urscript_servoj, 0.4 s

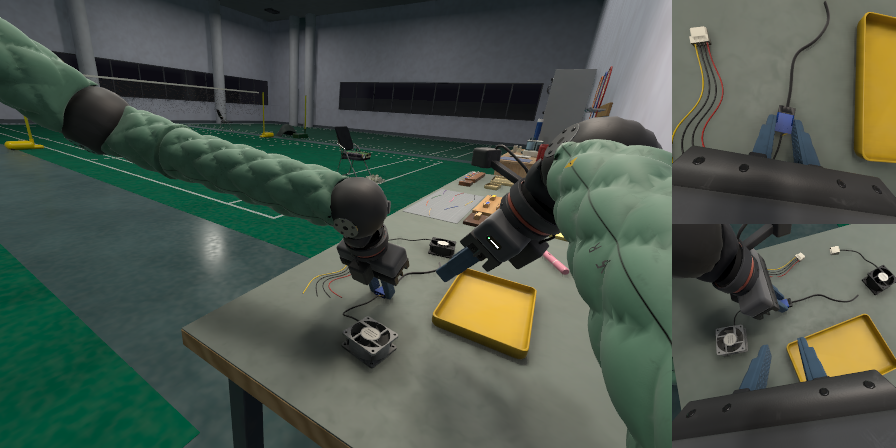R joints 20 36 -18 96 -109 81 -70, 775 -297 126, 17 59 -79, 98 -6 17, 38. L joints 52 9 -84 79 23 -75 79, 803 -165 16, 50 2 -86, 4 -100 0, 23. Torso joints 864. Camera 347 -435 327, 71 61 -34, 67 -74 6
servoj([0.3520, 0.6326, -0.3204, 1.6798, -1.9063, 1.4052, -1.2157]) # right
rq_move(167) # right
servoj([0.9138, 0.1543, -1.4693, 1.3847, 0.4014, -1.3157, 1.3838]) # left
rq_move(203) # left
set_torso([0.864])

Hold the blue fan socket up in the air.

servoj([0.3556, 0.6310, -0.3268, 1.6777, -1.9000, 1.4106, -1.2276]) # right
servoj([0.9410, 0.1846, -1.4744, 1.4550, 0.4248, -1.3065, 1.2965]) # left
rq_move(255) # left
